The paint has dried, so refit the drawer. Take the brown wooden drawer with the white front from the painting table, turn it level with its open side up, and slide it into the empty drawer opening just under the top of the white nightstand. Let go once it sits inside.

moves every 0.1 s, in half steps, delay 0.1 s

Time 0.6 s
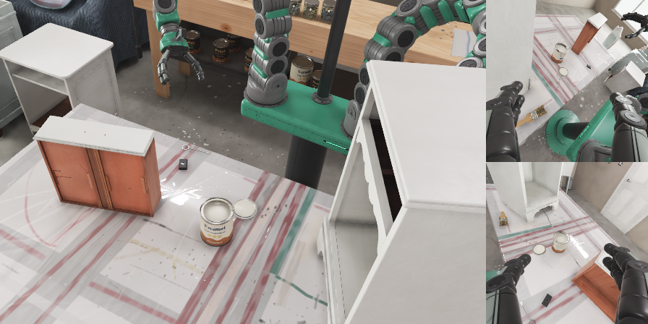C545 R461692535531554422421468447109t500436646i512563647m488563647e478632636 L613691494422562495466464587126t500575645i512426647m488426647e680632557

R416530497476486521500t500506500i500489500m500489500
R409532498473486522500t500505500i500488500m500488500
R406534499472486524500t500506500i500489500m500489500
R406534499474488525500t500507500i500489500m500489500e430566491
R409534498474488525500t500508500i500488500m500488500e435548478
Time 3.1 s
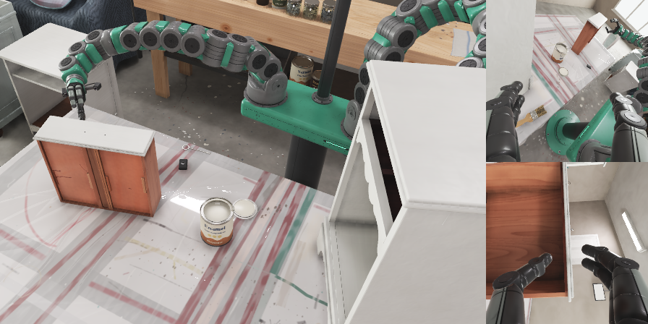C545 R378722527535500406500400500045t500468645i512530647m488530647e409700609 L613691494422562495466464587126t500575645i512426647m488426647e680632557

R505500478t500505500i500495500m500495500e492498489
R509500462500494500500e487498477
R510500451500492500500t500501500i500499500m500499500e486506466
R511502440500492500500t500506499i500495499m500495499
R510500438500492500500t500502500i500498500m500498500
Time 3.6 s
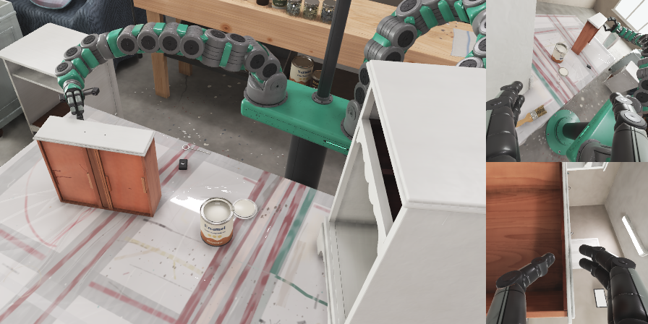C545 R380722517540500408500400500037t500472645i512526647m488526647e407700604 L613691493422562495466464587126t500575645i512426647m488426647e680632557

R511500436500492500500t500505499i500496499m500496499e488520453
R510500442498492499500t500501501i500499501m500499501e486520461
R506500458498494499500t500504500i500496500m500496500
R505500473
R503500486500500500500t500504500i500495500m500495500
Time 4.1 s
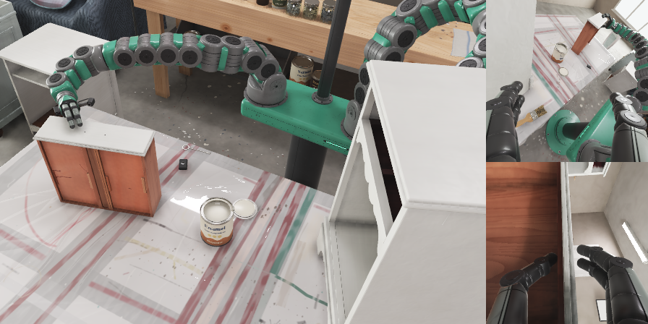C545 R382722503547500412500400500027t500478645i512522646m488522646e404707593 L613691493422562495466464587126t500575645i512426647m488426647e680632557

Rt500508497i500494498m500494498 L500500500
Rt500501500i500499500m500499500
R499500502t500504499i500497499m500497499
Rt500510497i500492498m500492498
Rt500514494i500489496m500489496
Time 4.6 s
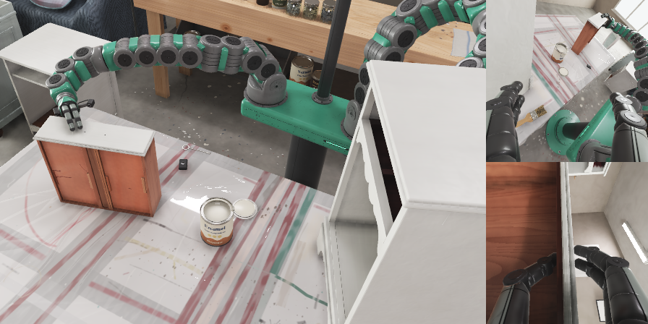C545 R382722502547500412500400500017t500483644i512517646m488517646e404707591 L613691494422562495466464587126t500575645i512426647m488426647e680632557

Rt500516493i500488496m500488496
R500500500t500524487i500482492m500482492
R503498499
R507492499t500524487i500482492m500482492
R517484498
R527472496
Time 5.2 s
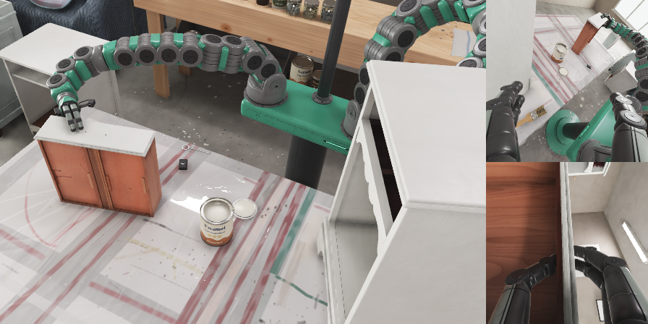C545 R384721502546500411500400500011t500485644i512513645m488513645e405706592 L613691494422562495466464587126t500575645i512426647m488426647e680632557

R534466495i500483493
R537460494
R539458495
R539460495
R534456495
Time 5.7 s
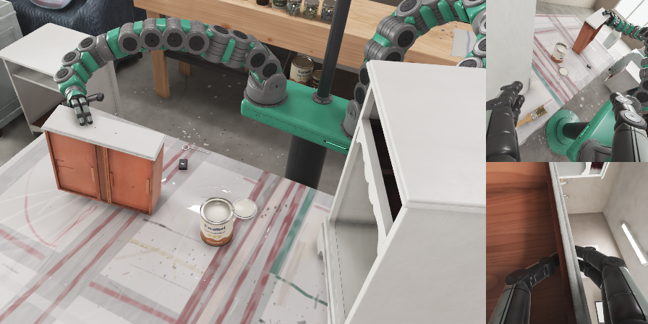C545 R393713501546500411500400500011t500485644i512512645m488514645e411692592 L613691494422562495466464587126t500575645i512426647m488426647e680632557

R530456495
R524448497m500480491
R517444498
R512448499
R507460499
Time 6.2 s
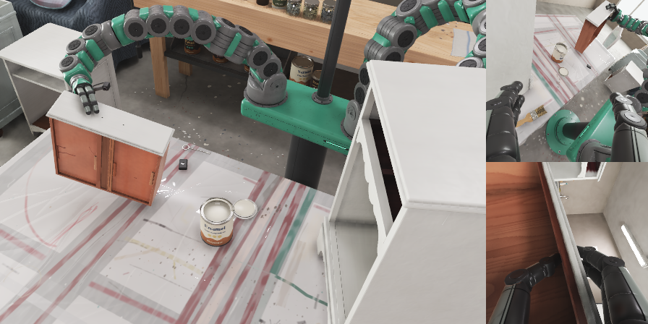C545 R399701499546501411501400500011t500485643i512512645m488515646e417679592 L613691494422562495466464587126t500575645i512426647m488426647e680632557

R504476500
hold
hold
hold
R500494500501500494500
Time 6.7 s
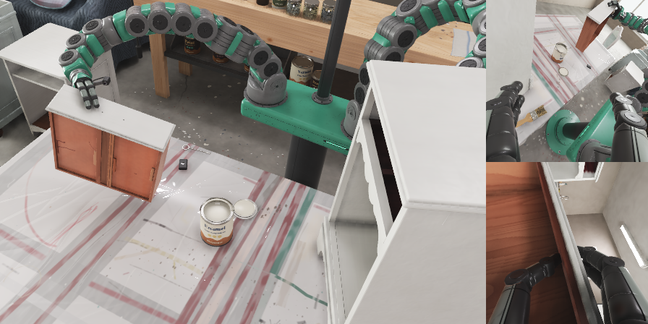C545 R400697499547501412501400500011t500485643i512512645m488515646e418676593 L613691494422562495466464587126t500575645i512426647m488426647e680632557

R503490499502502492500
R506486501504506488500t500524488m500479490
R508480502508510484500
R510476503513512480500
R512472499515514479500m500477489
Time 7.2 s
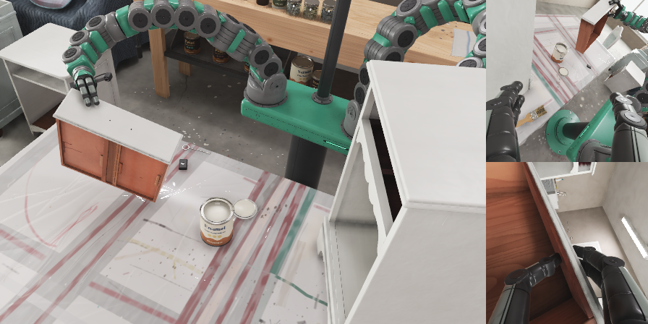C545 R401694500542501409492400495012t500485643i512512645m488518647e421672594 L613691494422562495466464587126t500575645i512426647m488426647e680632557

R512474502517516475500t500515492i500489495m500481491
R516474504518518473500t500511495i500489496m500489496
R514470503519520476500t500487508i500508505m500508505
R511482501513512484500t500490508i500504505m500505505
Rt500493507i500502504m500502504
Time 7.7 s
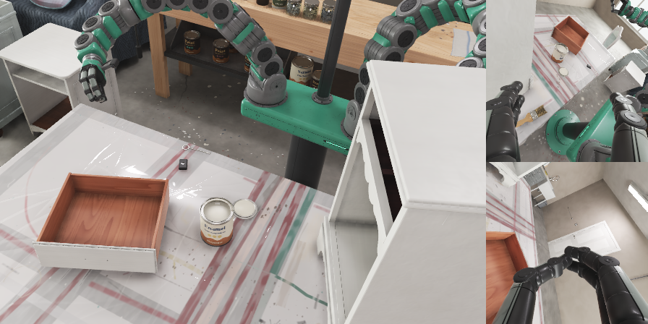C545 R405687500528507404469406484000t500497641i512506644m488506644e432657598 L613691494422562495466464587126t500575645i512426647m488426647e680632557

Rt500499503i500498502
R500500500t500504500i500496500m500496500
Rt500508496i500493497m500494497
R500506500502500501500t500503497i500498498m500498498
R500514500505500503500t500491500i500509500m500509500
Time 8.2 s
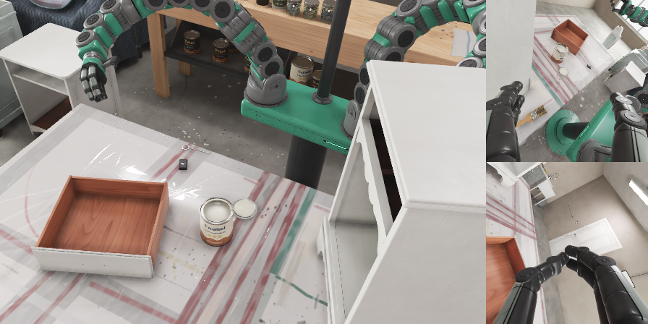C545 R405686500528508404468407483000t500495644i512504646m488505646e434655599 L613691494422562495466464587126t500575645i512426647m488426647e680632557

R500530500513502505500t500481502i500517501m500518501
R503544499520502508500t500480502i500520501m500519501
R503560499528500510500
R501570498532502512500i500508500
R501576498534502513500
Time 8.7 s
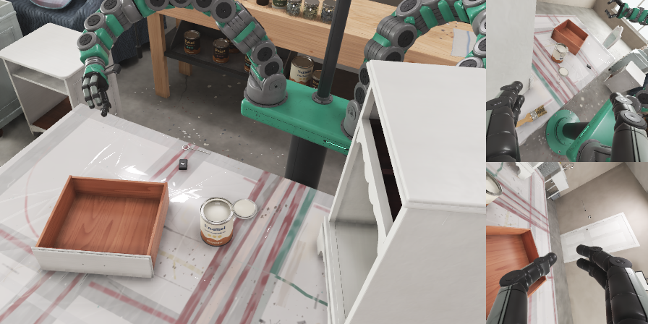C545 R405698500526526407474409467031t500475646i512523647m488523646e435654596 L613691494422562495466464587126t500575645i512426647m488426647e680632557

R503576499536502514500
R503576499536502514500
R504576497536502514500
R504576497536502514500
R504576497536502514500
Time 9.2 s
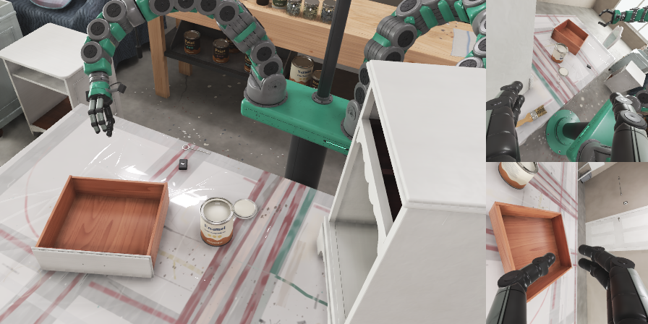C545 R405719500520556420484421441034t500474646i512525647m488525646e439651586 L613691494422562495466464587126t500575645i512426647m488426647e680632557

R503574499536504514500
R504576497536504514500
R505576496536502514500
R505576496536502514500
R504576497536502514500
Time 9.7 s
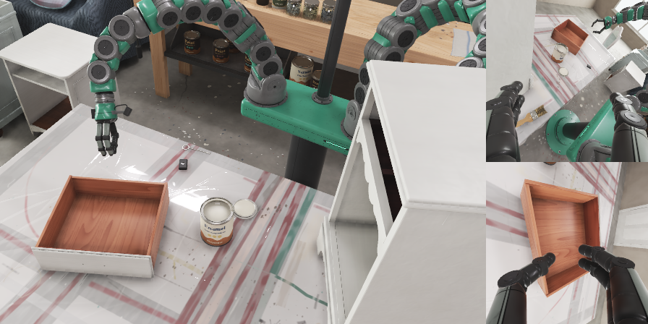C545 R406740499511580442491442419034t500474646i512525647m488525646e445653571 L613691494422562495466464587126t500575645i512426647m488426647e680632557

R504576497534502513500e534538434
R504572497531502514500e530542441
R504564497528502512500
R504546497520502508500 L500500500
R504530497514502507500
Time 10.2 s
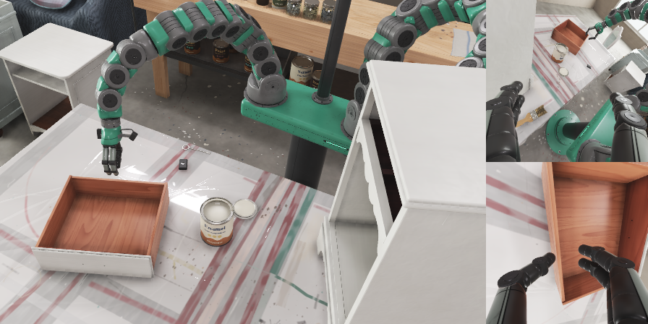C545 R407759499501594466495467406034t500474646i512525647m488525646e452663556 L613691494422562495466464587126t500575645i512426647m488426647e680632557

R500516500
hold
R499502502500500500500
hold
Rt500502500i500499500m500499500
R500506500t500505500i500495500m500495500
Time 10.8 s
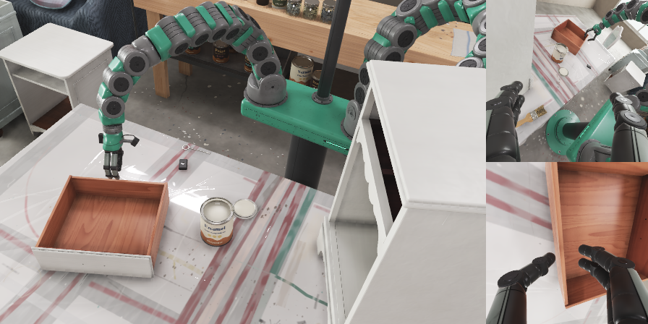C545 R407762499498596471495471405034t500474646i512525647m488525646e453666553 L613691493422562495466464587126t500575645i512426647m488426647e680632557

R501518498503500499500
R499536497504500500500t500502500i500499500m500499500
R499552497504500500500t500508498i500494499m500495499
R498564499504500500500t500501500i500499500m500499500
R499568497506500501500
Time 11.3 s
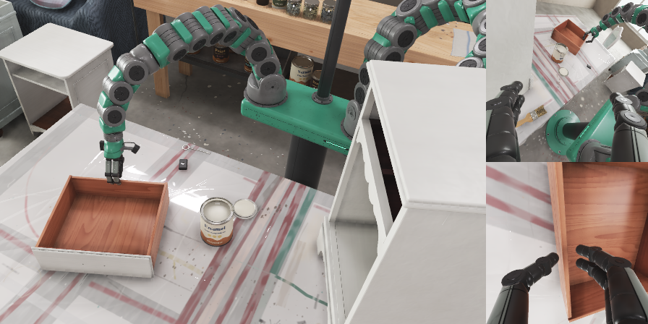C545 R407771499499596474495474404022t500481645i512520646m488520646e451671551 L613691494422562495466464587126t500575645i512426647m488426647e680632557

R501568498506500501500
R502566496504500500500
R501552498504500500500
R498534499
R498518499502500501500
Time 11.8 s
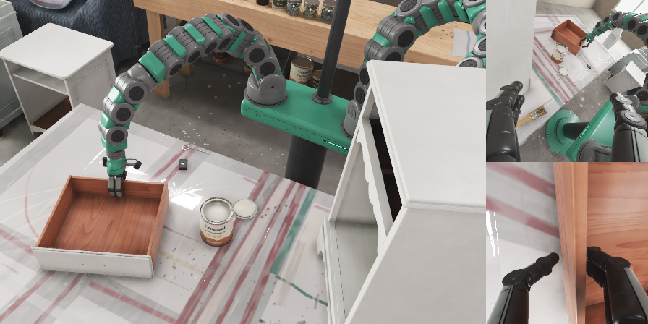C545 R407787499499598479495479402023t500479646i512520646m488520646e447683548 L613691494422562495466464587126t500575645i512426647m488426647e680632557

hold
R501500498
Rt500501500i500499500m500499500
Rt500505500i500495500m500496500
hold
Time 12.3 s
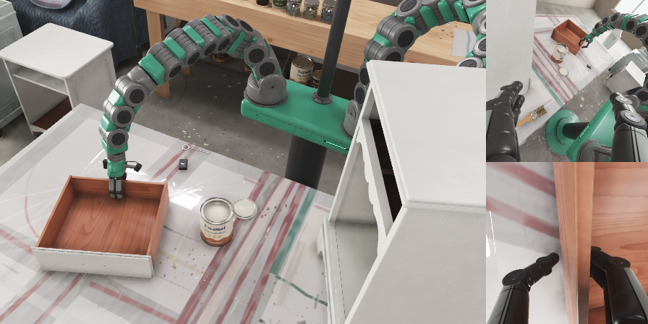C545 R406789498499598480495480402023t500480646i512520646m488519646e447684547 L613691494422562495466464587126t500575645i512426647m488426647e680632557

Rt500505500i500495500m500496500
Rt500505500i500495500m500496500
Rt500505500i500495500m500496500
Rt500505500i500495500m500496500
Rt500500499i500495500m500495500
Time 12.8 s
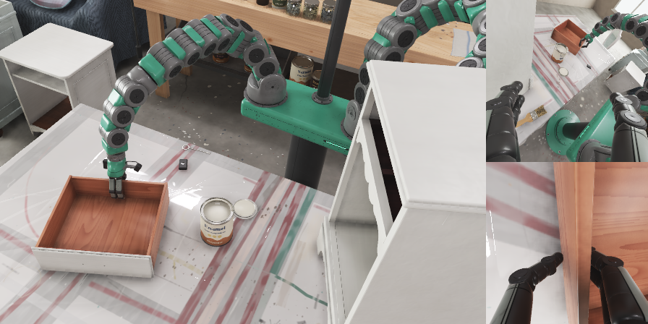C545 R406789499499598480495480402009t500486646i512512647m488514646e447684547 L613691494422562495466464587126t500575645i512426647m488426647e680632557

Rt500499499i500495500
Ri500499500m500495500
Ri500501500m500495500
Rt500502499i500497499m500499499
Rt500513494i500488495m500491495
Rt500523488i500480491m500483491
Rt500528484i500477488m500478488
R499496502497500501500t500526485m500479489
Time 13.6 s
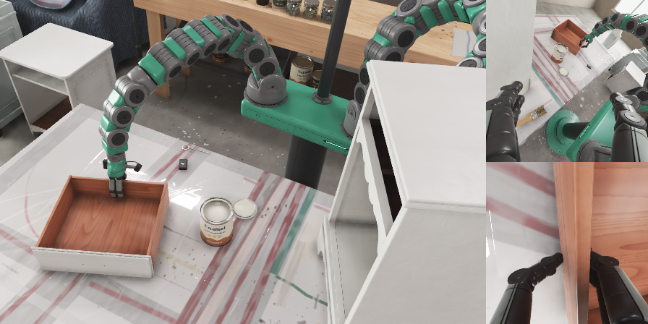C545 R407789498499598479495479402004t500487644i512508647m488509646e447685547 L613691494422562495466464587126t500575645i512426647m488426647e680632557

R499492502493500501500
R499486502487500500500t500525486
R501478503481500502500
R503474504477500501500e514476521
R499472502477500501500
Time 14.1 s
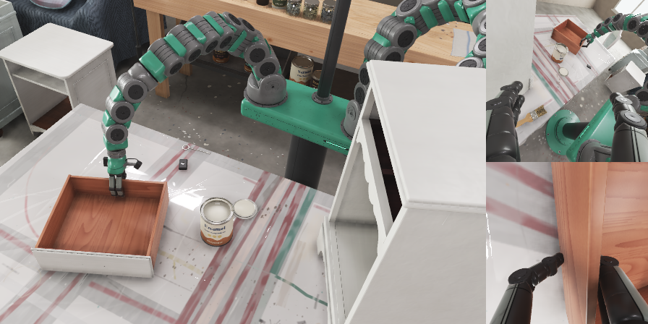C545 R407787499499596471495471405003t500489644i512508647m488509646e448682549 L613691493422562495466464587126t500575645i512426647m488426647e680632557

R498478504481500502500
R500480500484500501500
R498484499487500500500i500481489m500482490
R498484499487500500500
R498488499486500502500t500530484i500482491m500483491
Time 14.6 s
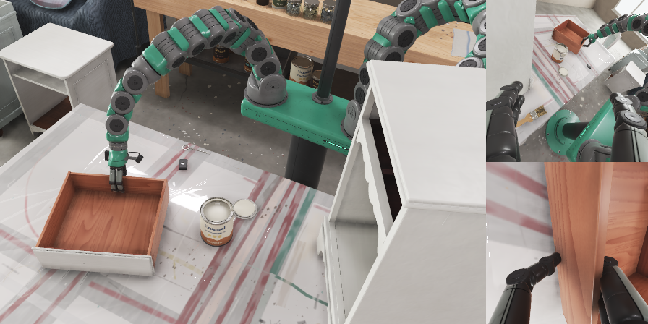C545 R407783499498592460495460408005t500484645i512506646m488506645e450678552 L613691493422562495466464587126t500575645i512426647m488426647e680632557

R498492499486500502500
R498494499487498500500
R496492498487498500500
R496492498487500500500t500532483i500484492m500485492
hold
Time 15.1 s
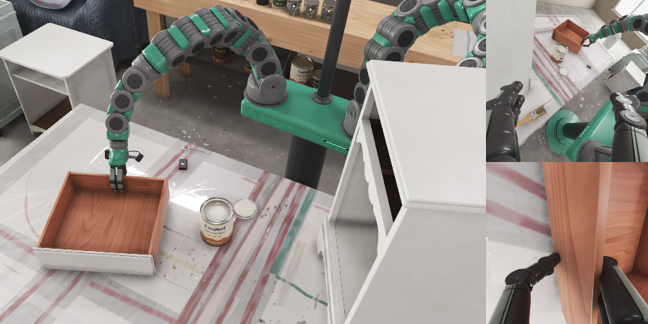C545 R407782499497591458495458409006t500482646i512505645m488506645e450677553 L613691493422562495466464587126t500575645i512426647m488426647e680632557

R498492499487500500500
R499492497484502501500
R500490496482504500500
R506488492479510501500
R510486489477518501500
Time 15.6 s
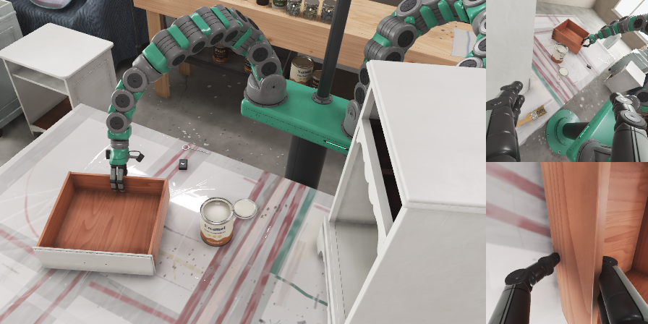C545 R407782499497589455494455411007t500482646i512505645m488506645e450677553 L613691493422562495466464587126t500575645i512426647m488426647e680632557

R516490490477526501500
R518490487479530501500
R522492489484534501500t500534482i500486494m500485493
R518490487487538500500e551488470
R520492488489538499500e556492466
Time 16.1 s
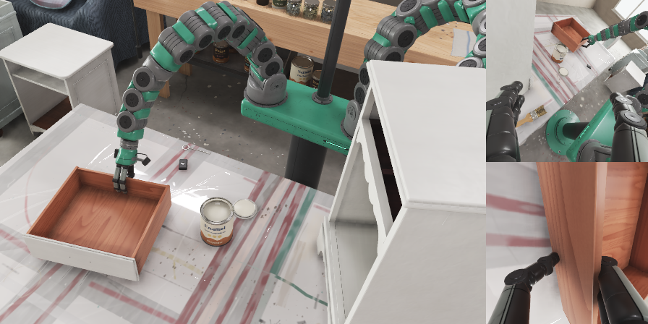C545 R411781496484585449474447419008t500481646i512504645m488506645e457673551 L613691493422562495466464587126t500575645i512426647m488426647e680632557

R515490485490538502500e545488469
R520492483491538500500e542490470 L500500500
R521494486492538498500e548494464
R520494483493536501500e555500459
R517494484493534501500e566508455
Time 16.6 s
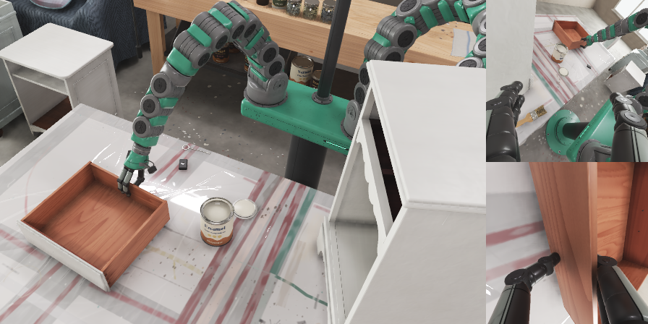C545 R416781494468584457448446434008t500482646i512505646m488508646e470671543 L613691493422562495466464587126t500575645i512426647m488426647e680632557

R515492483496530500500t500533482i500485492m500482491e586520447
R514488482496530500500e602534447
R512490486497530501500e602546456
R509492487495532502500e584550472
R511492479492532503500m500480490e561542482
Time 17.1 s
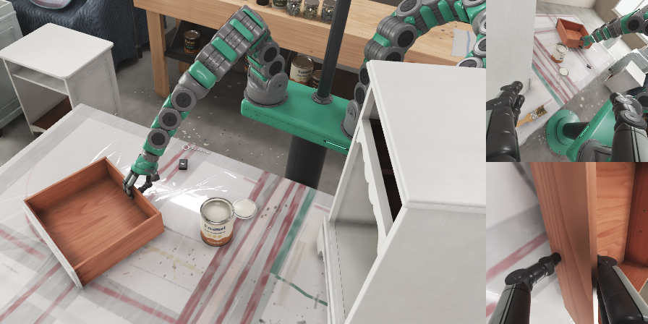C545 R420781492458585468431447451006t500484645i512506646m488509646e489677533 L613691493422562495466464587126t500575645i512426647m488426647e680632557

R515492476490534502500e541530485
R516492474490536502500e525520486
R516494477490538502500e512512481
R517496475490538502500m500478488e503504477
R519498481492540503500e495502475
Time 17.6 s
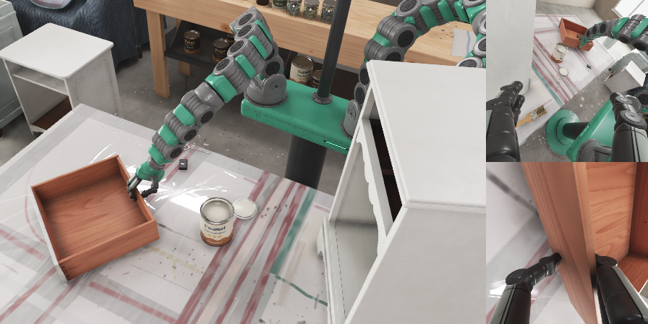C545 R424781489451586483418449473006t500484645i512505646m488510647e500685531 L613691493422562495466464587126t500575645i512426647m488426647e680632557

R521498481492540503500e493504474
R517498484492538503500e485504472
R515498483493536501500e479504471
R514502487494534499500e471502469
R510506489492526494500t500529484m500475487e469496468
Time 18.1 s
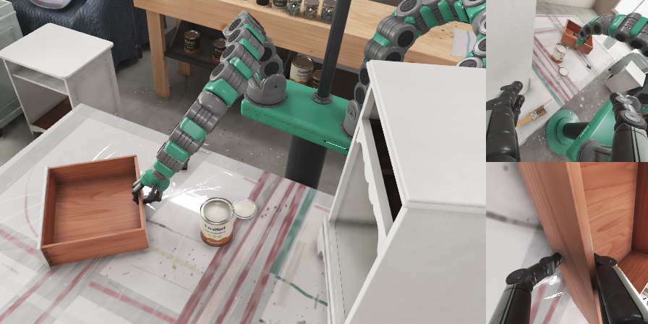C545 R428782486450586500414450502006t500486644i512505646m488511647e497686526 L613691493422562495466464587126t500575645i512426647m488426647e680632557

R505512494492518489500e465492471
R504514500493510487500e465492477
R502512501495504488500e468494483
R501508503496502491500e473498486
R499514502507500495500t500518491i500490495m500481491e479504489
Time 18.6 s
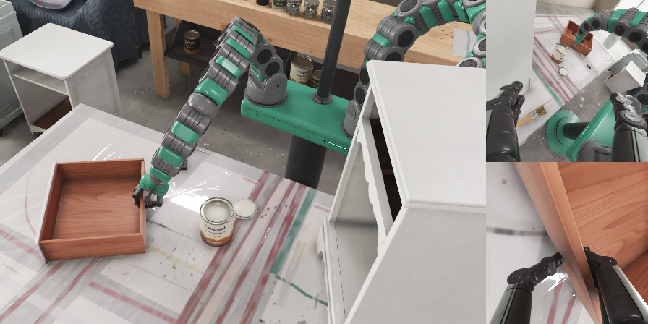C545 R429785485459591503410459515004t500488644i512505646m488512647e489684523 L613691493422562495466464587126t500575645i512426647m488426647e680632557

Rt500503499i500497499m500495498
R500512500503502499500t500498501i500499500m500499500
Rt500496502i500500499m500500499
R499508502t500496501i500501499m500500499
Rt500497500i500502499m500501499
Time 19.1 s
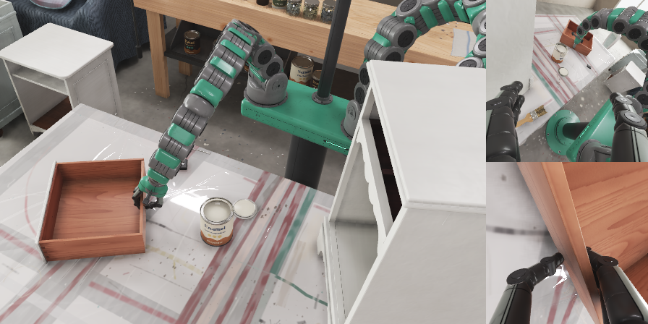C545 R429787485461592506409461514008t500486644i512508647m488515648e487685521 L613691493422562495466464587126t500575645i512426647m488426647e680632557

Rt500492500i500510500m500507499
Rt500489500i500515500m500509499
Rt500492501i500512501
Rt500497501m500503500
R500496500t500498501i500505500m500503500
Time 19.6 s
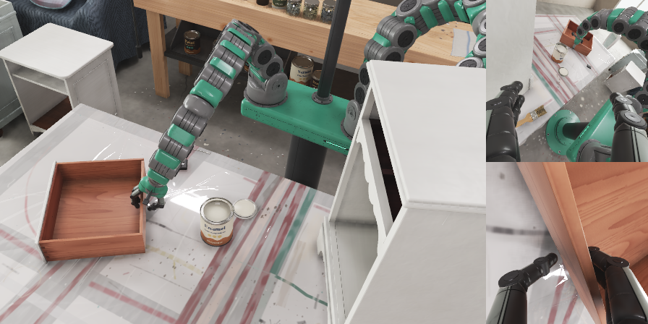C545 R430787485461592506409461515029t500476644i512520646m488523646e486685521 L613691493422562495466464587126t500575645i512426647m488426647e680632557

R500486500500500496500i500504500
R500470500499500493500m500501500
R500448500497500487500
R500428500498500483500t500496500i500504500m500504500
R496410500497500480500t500494500i500505500m500505500
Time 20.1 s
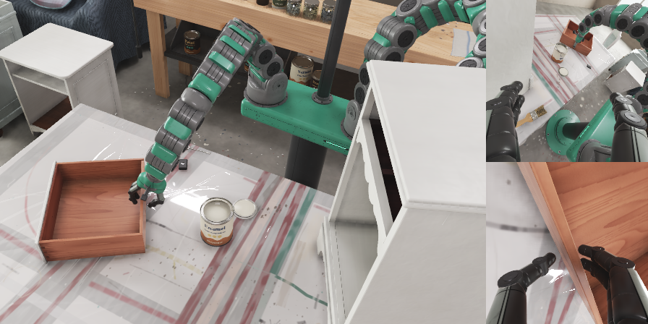C545 R430781485466594505407466515034t500474645i512525646m488525646e485679523 L613691493422562495466464587126t500575645i512426647m488426647e680632557

R489404503497500480500i500505500
R474414511492498485500
R456436524489498487500
R432462535485498490500
R416484545483498494500
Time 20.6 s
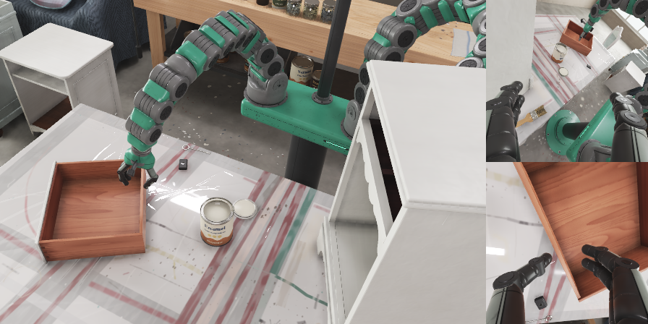C545 R425759487480598499403481515045t500468645i512530647m488530646e475663532 L613691493422562495466464587126t500575645i512426647m488426647e680632557

R406496551479498496500
R403502553477498497500
R399502551477498497500
R399500551477498497500
R399500551477498497500
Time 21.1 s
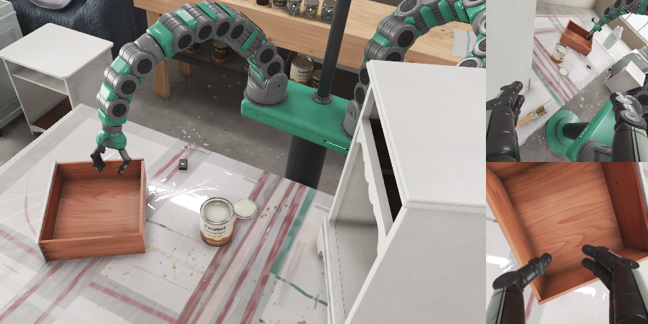C545 R401758500486597480402489516045t500468645i512530647m488530646e453660549 L613691493422562495466464587126t500575645i512426647m488426647e680632557

R401500552476498499500
R399500551476500499500
R404502552479500498500
R413504547481498497500
R429500538482498500500
